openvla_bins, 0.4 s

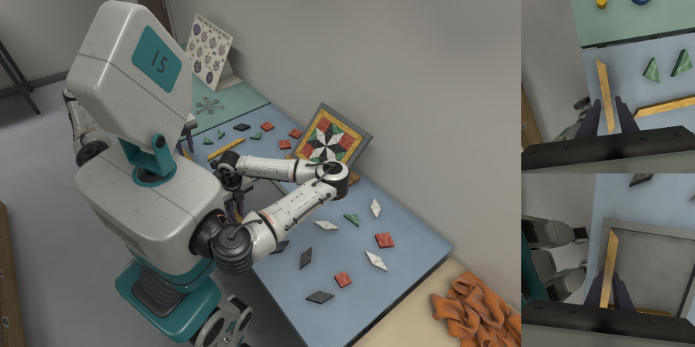R -87 146 1076, 2 68 74, 82 -43 37, 20. L -316 -93 1285, 2 68 74, 83 -43 37, 35. Camera 927, -2 -67 -74

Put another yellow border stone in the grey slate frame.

128 129 129 128 128 128 61 127 132 131 128 128 128 69
